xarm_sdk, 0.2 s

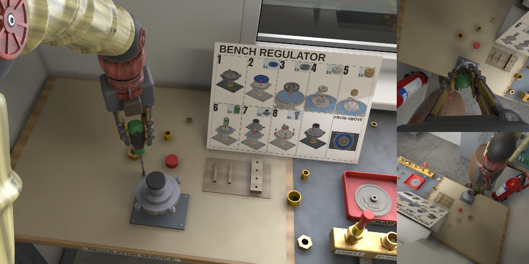R 486 -15 256, 6 1 -100, 35 -94 1, 30. Camera -37 -179 950, 61 4 -79, 7 -100 1
arm.set_servo_cartesian([485.9, -15.5, 255.6, 179.6, -3.4, 20.4])
arm.set_gripper_position(195)

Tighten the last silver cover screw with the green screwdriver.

arm.set_servo_cartesian([485.9, -16.3, 259.0, 179.6, -3.3, 27.4])
arm.set_gripper_position(137)
